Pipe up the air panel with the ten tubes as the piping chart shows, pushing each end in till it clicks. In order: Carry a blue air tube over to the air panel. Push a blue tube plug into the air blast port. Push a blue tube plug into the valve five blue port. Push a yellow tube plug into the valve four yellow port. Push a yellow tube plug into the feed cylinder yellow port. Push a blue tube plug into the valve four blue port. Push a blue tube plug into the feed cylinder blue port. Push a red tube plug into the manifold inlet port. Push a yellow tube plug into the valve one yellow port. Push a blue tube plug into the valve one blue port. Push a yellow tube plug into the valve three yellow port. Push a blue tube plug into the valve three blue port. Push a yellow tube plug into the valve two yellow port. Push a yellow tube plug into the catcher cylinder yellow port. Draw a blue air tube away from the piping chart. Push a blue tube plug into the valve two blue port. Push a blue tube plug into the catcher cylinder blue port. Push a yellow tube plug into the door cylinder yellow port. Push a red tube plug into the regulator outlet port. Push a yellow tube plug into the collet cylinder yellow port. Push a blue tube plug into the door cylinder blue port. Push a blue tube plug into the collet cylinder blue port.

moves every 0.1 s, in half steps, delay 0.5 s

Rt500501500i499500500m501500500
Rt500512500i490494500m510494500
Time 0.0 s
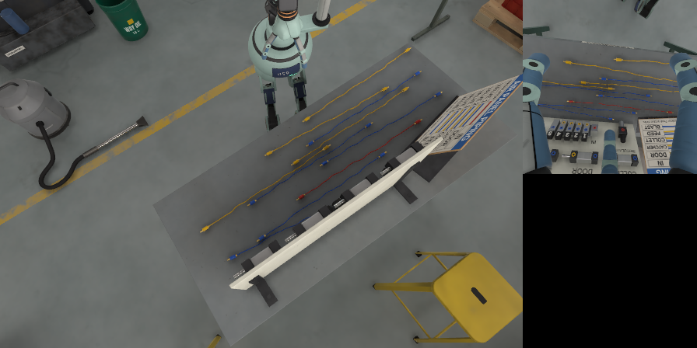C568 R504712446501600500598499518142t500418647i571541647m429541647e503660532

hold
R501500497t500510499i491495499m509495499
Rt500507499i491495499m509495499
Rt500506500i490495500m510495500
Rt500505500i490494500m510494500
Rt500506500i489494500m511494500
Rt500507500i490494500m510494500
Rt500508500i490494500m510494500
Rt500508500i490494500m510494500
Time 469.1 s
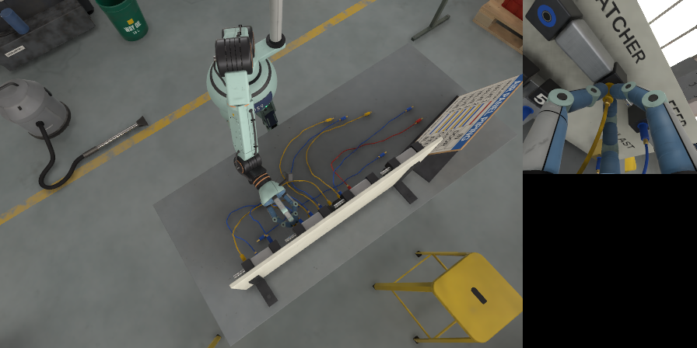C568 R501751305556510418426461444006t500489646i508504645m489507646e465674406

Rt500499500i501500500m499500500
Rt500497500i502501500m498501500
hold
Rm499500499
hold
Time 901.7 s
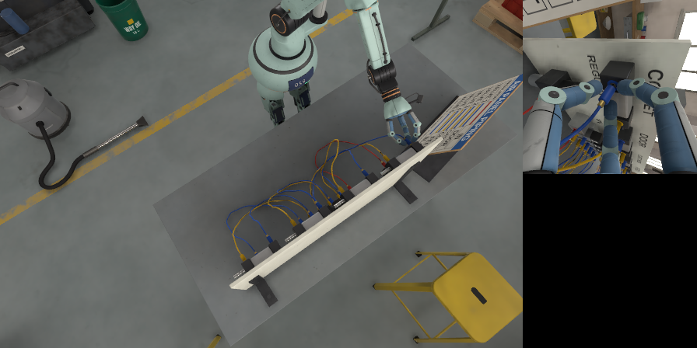C568 R604751375536538415461423449022t500481646i516509646m484510646e545659469

hold
hold
hold
R497500499t500504500i495497500m504497500
R494502496
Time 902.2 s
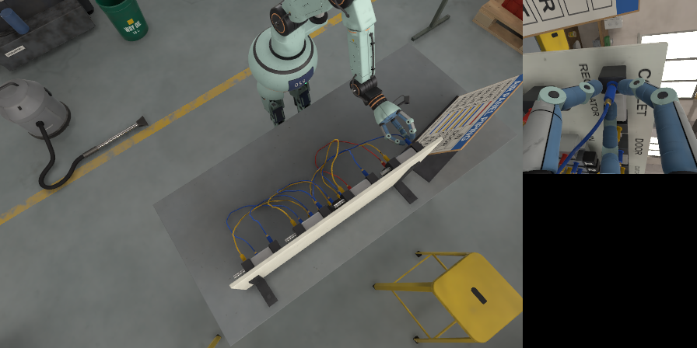C568 R603752376551511415454420462023t500481646i517510647m483510646e547666460

Rt500504500i495497500m504497500
R499500498t500504500i495497499m504497500
R502498499t500504500i495497500m504498500
R503498497t500504501i499500500m501500500
R506498494t500504498i494496496m507496496
R507498489t500514492i482489487m520489487
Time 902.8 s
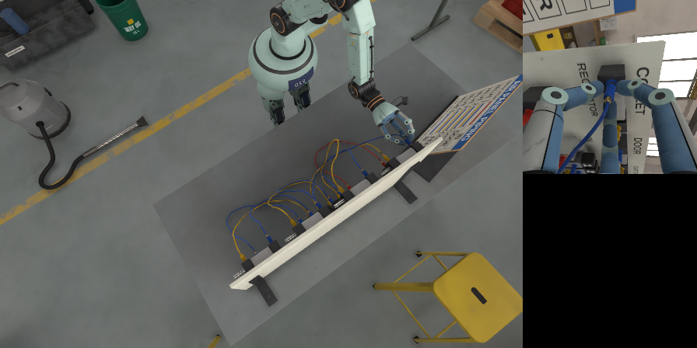C568 R603752376551509415454419463016t500484646i514508647m486508647e548668458

R508498487t500522485i472484477m530483477
R510500486t500524484i471484476m531483475
R510500486
R511500483
hold
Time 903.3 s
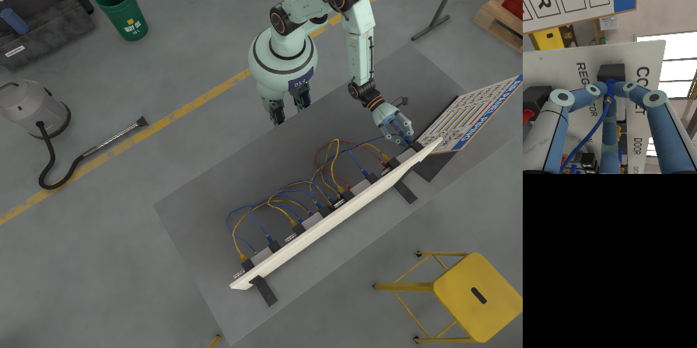C568 R603752375551509415454419463009t500487647i510506647m488507647e548668458

hold
hold
hold
R501500497
R497500503t500517489i478487484m524486483
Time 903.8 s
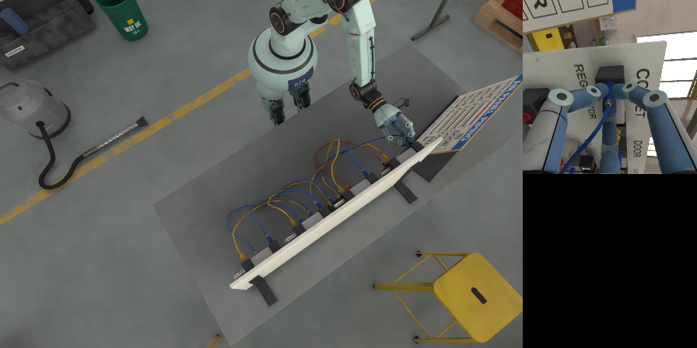C568 R604752374551509415454419463006t500489645i508505645m489506646e548669457

Rt500506497i492495496m509495496
Rt500499500i501501500m499500500
R499502503t500498500i502502500m498502500
Ri501501499
hold
R497500503t500495500i505503500m496502500
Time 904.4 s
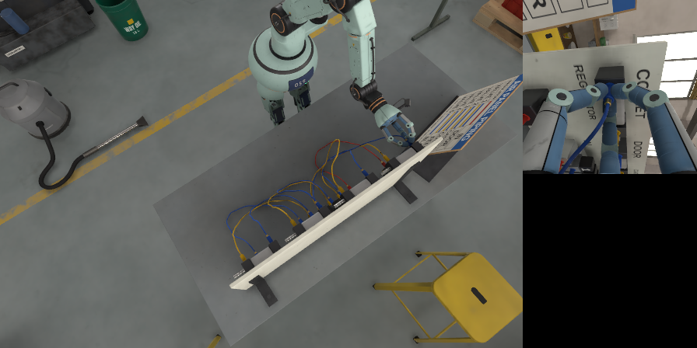C568 R604752374551509415454419463006t500489645i508505645m489506646e548668458

R489498517t500493500i509505500m494503500
R478496535502500499500t500493501i509505501
R469496556510502499500t500495501i505503501
R463502568518506498500i502501501
R466502571527508497500m499501500
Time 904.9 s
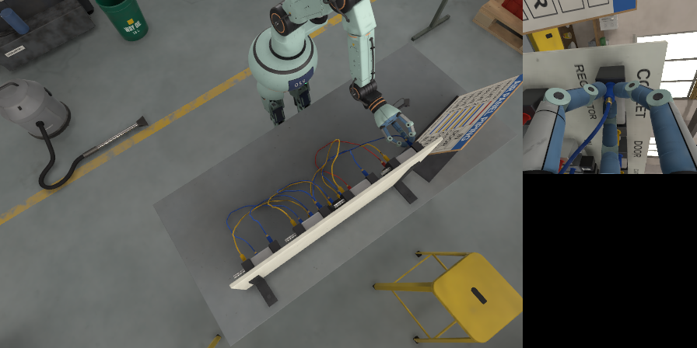C568 R604752374551509415454419463012t500486645i511507645m486508646e548669458

R473502569533508497500
R481500566535508498500
R487496566537508497500
R499488564537506497500
R509480561535506498500
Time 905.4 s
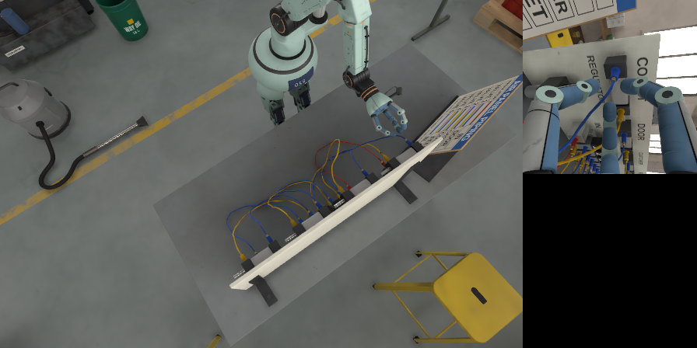C568 R596752387549517415452424457029t500478646i520512646m481511646e545662464

R514472557534504499500
R519468553532502499500
R522470543525502500500
R520476531519500500500
R514486516
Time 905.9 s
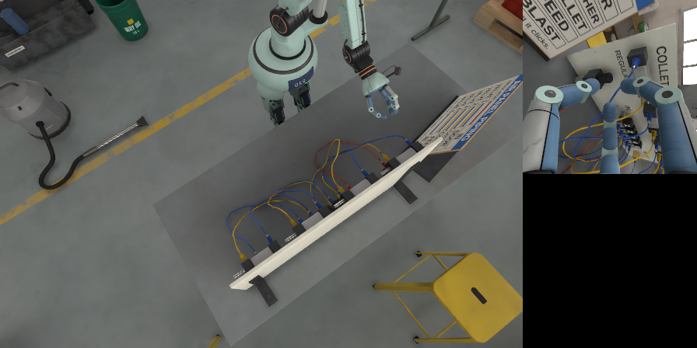C568 R593751406545542421446443438030t500477647i520512646m480511646e535650481

hold
hold
R499498498
hold
hold
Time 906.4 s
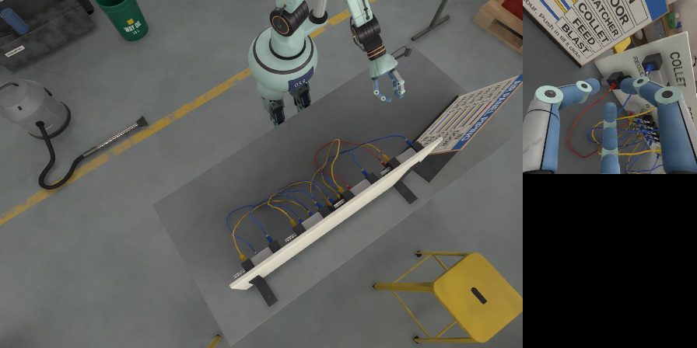C568 R598745418545558432444459428030t500477647i520512646m480511646e524644494

hold
hold
hold
hold
hold
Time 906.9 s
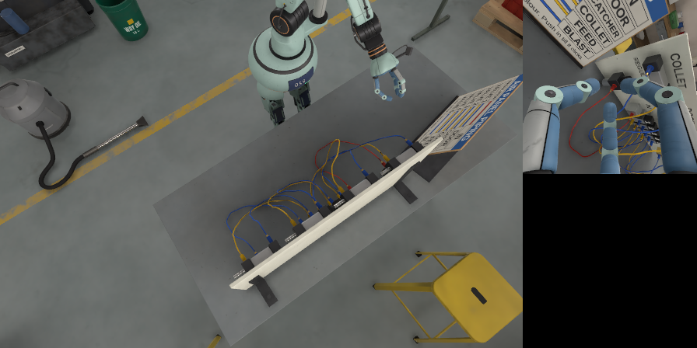C568 R598744418545559433444459428030t500477647i520512646m480511646e524643495

hold
hold
hold
hold
hold
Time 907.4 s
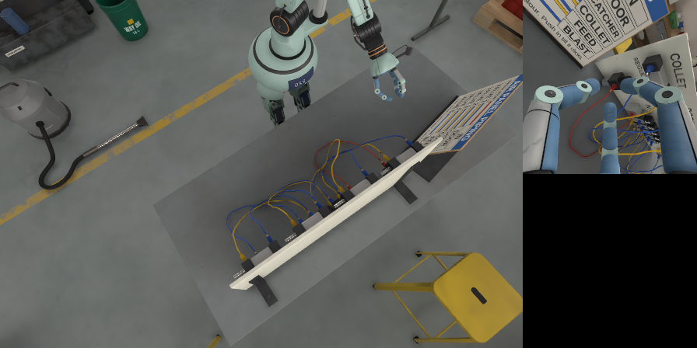C568 R598744418545559433444459428030t500477647i520512646m480511646e524643495

hold
hold
hold
hold
hold
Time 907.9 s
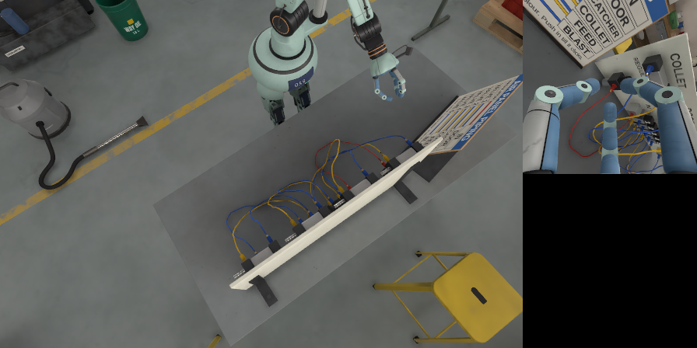C568 R598744418545559433444459428030t500477647i520512646m480511646e524643495

done
